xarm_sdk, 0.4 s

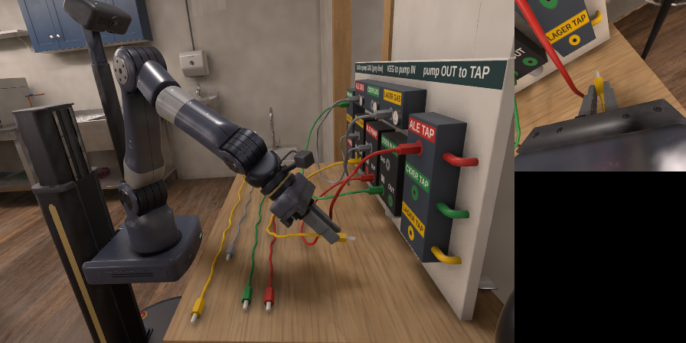R 566 -285 101, 68 -19 -71, -27 -96 0, 15. Base. Camera 490 -758 404, -10 94 -34, 99 7 -10
arm.set_servo_cartesian([565.8, -285.4, 100.7, -179.6, -45.1, -16.0])
arm.set_gripper_position(114)
base.move(0.0, 0.0, 0.0)

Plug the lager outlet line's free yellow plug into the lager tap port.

arm.set_servo_cartesian([633.1, -281.6, 99.3, -179.5, -45.3, -2.5])
arm.set_gripper_position(0)
base.move(-0.1, 0.0, 0.0)
